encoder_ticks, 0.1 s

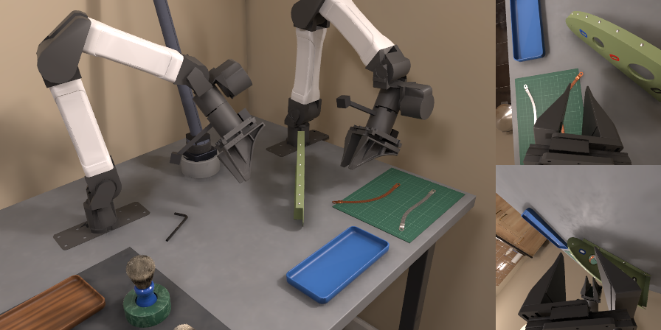R joints 73 -8 126 34 122 -11, 240 -52 96, 63 23 -75, -77 33 -55, 54. L joints -1 4 121 50 54 73, 340 173 85, 8 -58 -81, -94 22 -26, 26. Camera 911 -574 578, -69 55 -47, 64 77 -3
2874,1953,3478,2438,3437,1928,54,2033,2096,3426,2614,2668,2873,26

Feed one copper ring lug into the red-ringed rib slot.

2956,2057,3476,2315,3544,1847,54,2065,2195,3336,2673,2683,2809,26
